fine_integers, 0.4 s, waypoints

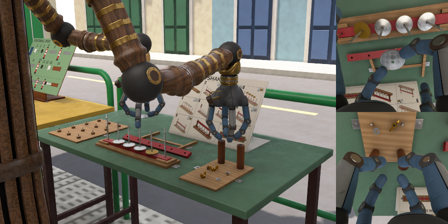R 537 -423 112, 0 0 -100, 71 70 0, 39, tips 0 -30 179, 29 0 179, 0 29 179, -29 0 179. L 460 -76 139, 0 1 -100, -60 80 1, 41, tips 0 32 162, 121 0 174, 0 -28 162, -121 0 175. Base. Camera -557 -1135 520, 72 65 -24, 67 -74 -2
53685,-42257,11250,-12147,-28960,10,3944,0,-2968,17880,2934,2,17864,1,2935,17863,-2933,3,17864,46010,-7630,13866,-9957,29769,144,4058,0,3246,16236,12091,24,17439,4,-2772,16177,-12110,19,17453,0,0,0

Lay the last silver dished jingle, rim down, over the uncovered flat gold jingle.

53689,-42268,11262,-12148,-28964,4,3980,0,-2950,17874,2963,2,17854,1,2965,17853,-2963,3,17854,41986,-16041,12926,-9371,30014,38,2587,0,3036,16080,12100,24,17431,4,-2430,15994,-12144,18,17441,0,-12,-3
